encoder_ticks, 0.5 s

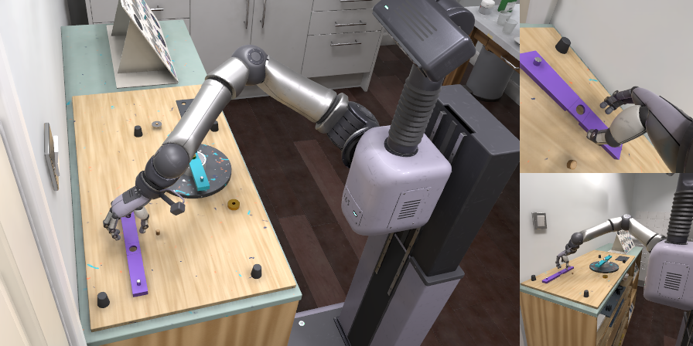R joints 121 31 50 92 -99 -48 66, 603 -90 47, 0 0 -100, 100 0 0, 40, tips 13 13 105, 20 66 106, 5 65 105, -8 34 55. Torso joints 719. Base. Camera 620 656 898, -28 -69 -67, -95 30 9
3424,2403,2620,3093,922,1507,2799,40,13,13,105,20,66,106,5,65,105,-8,34,55,719,0,0,2048

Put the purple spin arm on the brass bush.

3395,2406,2617,3100,878,1521,2832,27,13,20,105,20,57,106,5,59,105,-8,34,55,720,0,0,2048
